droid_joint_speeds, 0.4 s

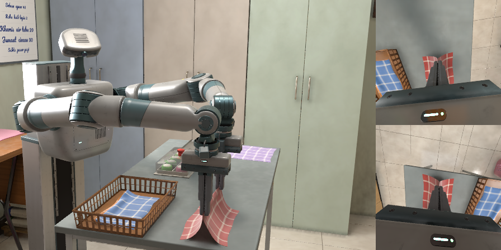R joints 103 17 -111 46 -68 87 -83, 799 -204 87, -1 2 -100, -94 -34 0, 2. L joints 104 4 -105 58 -71 84 -19, 731 -8 88, 1 -2 -100, 94 34 0, 2. Torso joints 557. Base. Camera 1389 -1148 569, -56 80 -21, 82 57 2

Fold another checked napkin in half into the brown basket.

[0.09, -0.04, 0.01, -0.09, 0.04, 0.12, -0.04, 0.97, 0.09, -0.02, 0.05, -0.07, 0.05, 0.12, -0.03, 0.98, 0.000, 0.000, 0.000, 0.000]
